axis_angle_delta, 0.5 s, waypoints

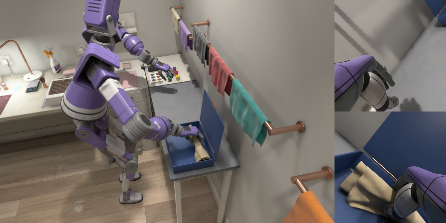R 472 -272 760, 32 -10 -94, 95 7 31, 5, tips 15 36 123, 20 55 124, 4 57 125, -13 62 121. L 406 261 842, 26 -1 -97, -88 42 -24, 23, tips 15 -28 124, 21 -66 125, 4 -66 125, -13 -67 122. Base. Camera 232 -1137 1757, 8 75 -65, 99 -16 -6

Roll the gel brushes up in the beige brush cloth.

right position: -1.3 0.0 -0.8; gripper: 0.0; thumb: 0.0 0.4 -0.1; index: 0.0 -0.2 0.0; middle: 0.0 0.0 0.0; ring: 0.0 0.0 0.1
left gripper: 2.4; thumb: 0.0 0.1 0.0; index: 0.0 0.0 0.0; middle: 0.0 0.0 0.0; ring: 0.0 0.0 0.0
base: 0.0 0.0 0.0
